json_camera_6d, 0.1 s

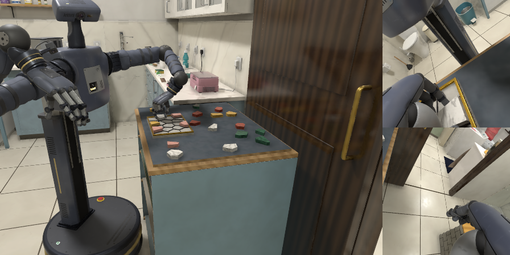R -334 -28 718, -1 93 36, 96 11 -25, 96, tips 15 -12 123, 21 106 124, 4 106 125, -13 107 122, -28 104 102. L -162 -63 1413, -3 93 36, 95 -9 30, 22, tips 15 -20 124, 15 -69 126, 6 -46 63, -11 -42 56, -22 -42 51. Base. Camera 1334, 1 -93 -36
{"right": {"position": [-0.334, -0.028, 0.718], "rotation": [0.268, -0.345, 0.899, 0.963, 0.106, -0.247], "gripper": 0.096, "thumb": [0.015, -0.012, 0.123], "index": [0.021, 0.106, 0.124], "middle": [0.004, 0.106, 0.125], "ring": [-0.013, 0.107, 0.122], "little": [-0.028, 0.104, 0.102]}, "left": {"position": [-0.162, -0.063, 1.413], "rotation": [-0.315, -0.354, 0.881, 0.949, -0.089, 0.304], "gripper": 0.022, "thumb": [0.015, -0.020, 0.124], "index": [0.015, -0.069, 0.126], "middle": [0.006, -0.046, 0.063], "ring": [-0.011, -0.042, 0.056], "little": [-0.022, -0.042, 0.051]}, "base": [0.000, 0.000, 0.000]}

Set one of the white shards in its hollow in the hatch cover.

{"right": {"position": [-0.334, -0.028, 0.718], "rotation": [0.268, -0.345, 0.900, 0.963, 0.106, -0.246], "gripper": 0.096, "thumb": [0.015, -0.012, 0.123], "index": [0.021, 0.106, 0.124], "middle": [0.004, 0.106, 0.125], "ring": [-0.013, 0.107, 0.122], "little": [-0.028, 0.104, 0.102]}, "left": {"position": [-0.162, -0.066, 1.412], "rotation": [-0.315, -0.354, 0.881, 0.949, -0.089, 0.303], "gripper": 0.026, "thumb": [0.015, -0.017, 0.124], "index": [0.015, -0.072, 0.126], "middle": [0.006, -0.046, 0.063], "ring": [-0.011, -0.043, 0.056], "little": [-0.021, -0.041, 0.052]}, "base": [0.000, 0.000, 0.000]}
